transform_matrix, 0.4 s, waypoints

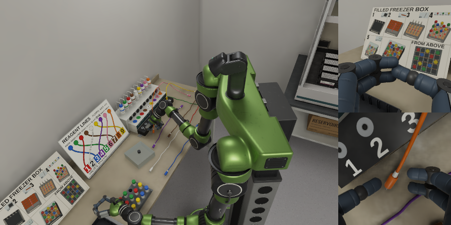R 431 -553 821, 19 -13 -97, -86 -50 -10, 35, tips 0 -26 129, 12 25 131, -12 25 131. L 689 91 953, 100 -9 -2, -9 -99 -7, 0, tips 0 5 128, 12 -4 131, -12 -4 131. Base. Camera 234 731 2121, 4 -75 -67, -100 1 -7
right matrix: 0.478 -0.857 0.190 0.431 -0.854 -0.505 -0.127 -0.553 0.204 -0.102 -0.974 0.821; gripper: 0.035; thumb: 0.000 -0.026 0.129; index: 0.012 0.025 0.131; middle: -0.012 0.025 0.131
left matrix: 0.012 -0.090 0.996 0.689 -0.076 -0.993 -0.089 0.091 0.997 -0.074 -0.018 0.953; gripper: 0.000; thumb: 0.000 0.005 0.128; index: 0.012 -0.004 0.131; middle: -0.012 -0.004 0.131
base: 0.000 0.000 0.000

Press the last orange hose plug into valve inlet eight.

right matrix: 0.479 -0.857 0.193 0.431 -0.853 -0.505 -0.128 -0.553 0.207 -0.103 -0.973 0.806; thumb: 0.000 -0.027 0.129; index: 0.012 0.025 0.130
left thumb: 0.000 0.006 0.128; index: 0.012 -0.003 0.130; middle: -0.012 -0.003 0.130
